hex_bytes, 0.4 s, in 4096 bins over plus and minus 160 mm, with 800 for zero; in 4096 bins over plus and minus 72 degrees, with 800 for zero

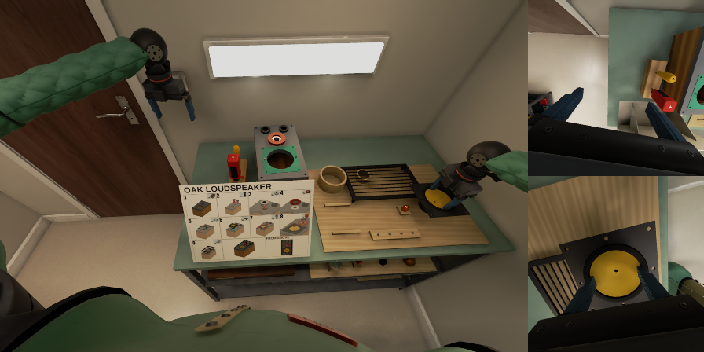R 642 638 419, 1 100 0, 7 0 -100, 73. L -305 424 613, 0 100 0, 99 0 -13, 110. Base. Camera 780, 0 78 63, 100 0 0

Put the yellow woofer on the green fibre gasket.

3E867D670800800800414809804804800800800000800800800
